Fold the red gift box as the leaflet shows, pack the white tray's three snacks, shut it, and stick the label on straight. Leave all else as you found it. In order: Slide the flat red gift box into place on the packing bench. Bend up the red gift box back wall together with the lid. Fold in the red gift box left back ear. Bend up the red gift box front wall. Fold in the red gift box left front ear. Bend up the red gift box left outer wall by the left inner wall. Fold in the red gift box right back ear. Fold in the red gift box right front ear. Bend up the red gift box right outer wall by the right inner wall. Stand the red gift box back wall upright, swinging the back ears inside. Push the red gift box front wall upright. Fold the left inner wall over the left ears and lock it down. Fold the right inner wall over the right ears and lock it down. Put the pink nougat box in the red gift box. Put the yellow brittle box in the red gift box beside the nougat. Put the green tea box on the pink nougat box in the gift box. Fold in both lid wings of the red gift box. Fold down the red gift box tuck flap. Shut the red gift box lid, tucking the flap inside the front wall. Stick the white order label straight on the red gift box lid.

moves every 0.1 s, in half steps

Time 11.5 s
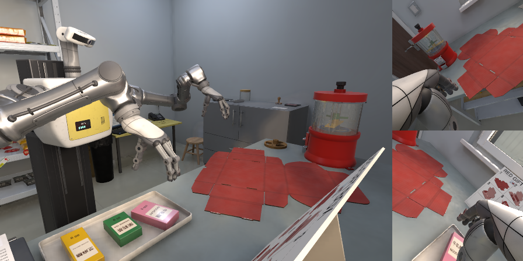C514 R473559386500600500591500458104t509490633i525612635m507613635r489613631e382531346 L523549522500600500409500542104t509510633i525388635m506387635r489387631e472542605

R497498501 L497498501t500499500i500497499m500501500r500501500
Lt501493501i500493498m500515501r500511502
Lt503481503r500514502
Lt505468503i501494497m502511501r499515502
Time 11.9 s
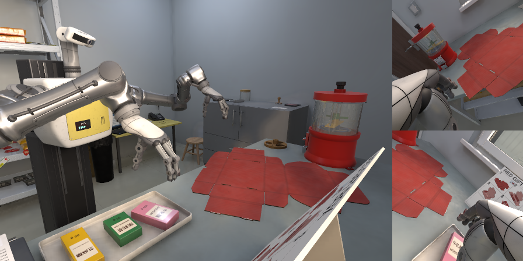C514 R473559386500600500591500458104t509490633i525612635m507613635r489613631e382531346 L523549522500600500409500542089t511497635i525383633m506401636r489399633e472542605

Lt505467501i501494497m501514499r497515501
Lt506465495i501494497m499514498r496515500
Lt506466491m497514498r496515499
Lt506468487i500494497m498514497r499514498
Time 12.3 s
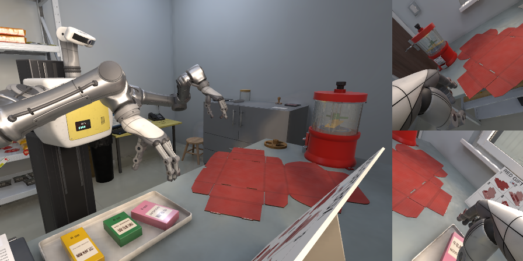C514 R473559386500600500591500458104t509490633i525612635m507613635r489613631e382531346 L523549522500600500409500542037t518452630i526381632m505417634r484418633e472542605

Lt506471483i500494497m499513496r501514497
Lt506473480m500513495r502513497
Lt506477478i501494497m500512495r501513496
Lt505481479i501494497m500512494r501513495
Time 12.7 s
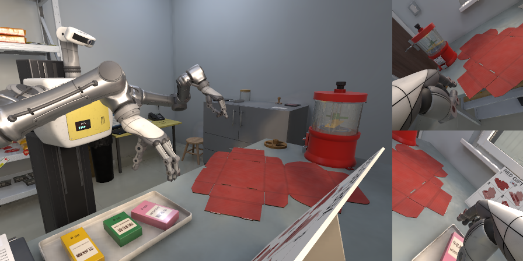C514 R473559386500600500591500458104t509490633i525612635m507613635r489613631e382531346 L523549522500600500409500542000t526419606i526377631m505434628r486435629e472542605

Lt503488485i501494497m500512494r502512495
Li500494497m500511493r502512494
Lt501497497i500494497m500510493r502511493
Li500495497m500510492r501511493
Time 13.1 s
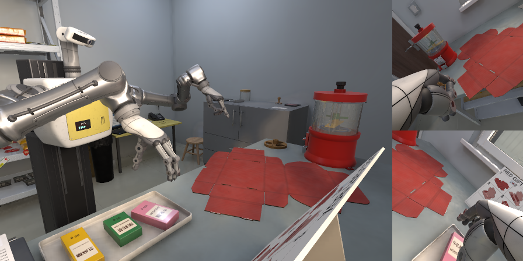C514 R473559386500600500591500458104t509490633i525612635m507613635r489613631e382531346 L523549522500600500409500542000t529410595i526371627m505449619r488451620e472542605

L496496500i501495497m501509492r501510492
Li501495496m500509491r501510492
Li501495497m500508491r501509491
Li500495496m500507490r501508491
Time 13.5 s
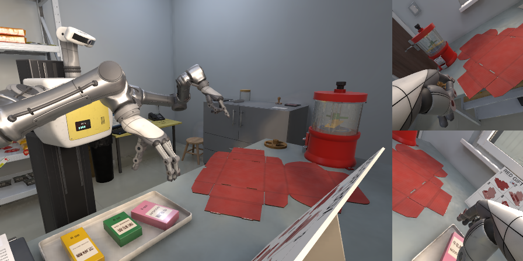C514 R473559386500600500591500458104t509490633i525612635m507613635r489613631e382531346 L523549522500600500409500542000t529409594i527367625m505460608r489463610e472542605

Lm500507490r501508490
Ri500501500 Li500495496m500506490r501507490
Rt499495498i500507497m500503498r500501500 Lm500505490r501506490
Rt498486493i500515492m500512493r500507496 Lm500505490r501506490
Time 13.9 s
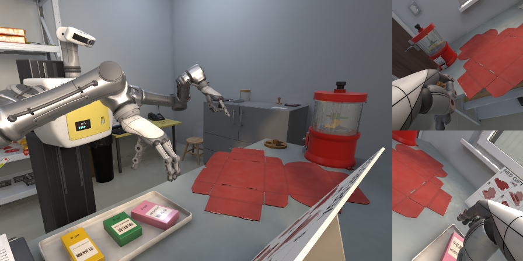C514 R473559386500600500591500458104t508487632i525614634m507614634r489614631e382531346 L523549522500600500409500542000t529409594i527365624m505467594r491472597e472542605

Rt498478488i500525483m500521486r500513492 Li501495496m500503491r501504491
Rt498477486i500525480m500520485r500522485 Li501495496m500501493r501502493
Rt498484489m500517485r500520484 Li501495496m500499495r500500495
Ri500508491 Li500495496m500498496r500499496
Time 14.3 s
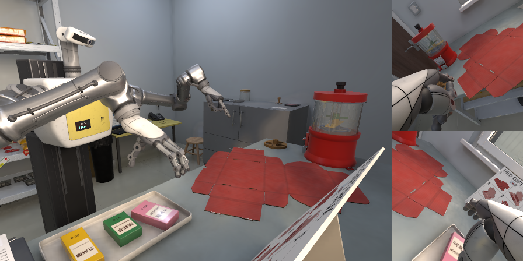C514 R473559386500600500591500458104t507478626i525639616m507637618r489635617e382531346 L523549522500600500409500542000t529409594i527364623m505469586r491475588e472542605

Ri500503496m500506494r500507493 Li500495496m500498496r500499496
Rr500505495 Li500495496m500498496r500499496
Rt500497496 Li501495496m500498496r500499496
Rt500498497 Li501495496m500498496r500499496
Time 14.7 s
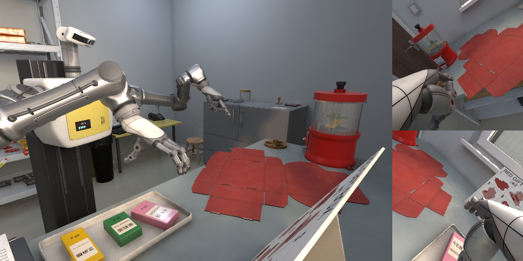C514 R473559386500600500591500458104t506462616i525642612m507642612r488643608e382531346 L523549522500600500409500542000t529409594i527361621m505466581r491473582e472542605

Li501495496m501498496r500499496
R498494499 L497494501i500495496m501498496r500498496
R498486499e502490501 L497486501i500495496r500498496e502490497
R497474501e502478501 L497474501i500495496m500498496r499498497e502476497
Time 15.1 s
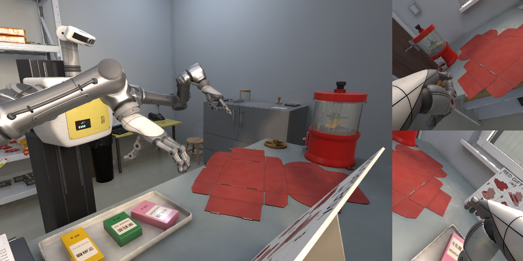C514 R473557385500600500591500458104t506461615i525642612m507643612r488643608e382530346 L523547522500600500409500542000t529408593i528356617m506465579r491471577e472541605

R497464501e502466501 L497462501i501495495r499498497e501466498
R497456501e502460501 L497454501i501495495m500498496r499498497e502458497
R497446501e504452500 L498446499m500498496r500498497e505452496
R497448501e504456500 L498448499i500495495r500498497e506454494
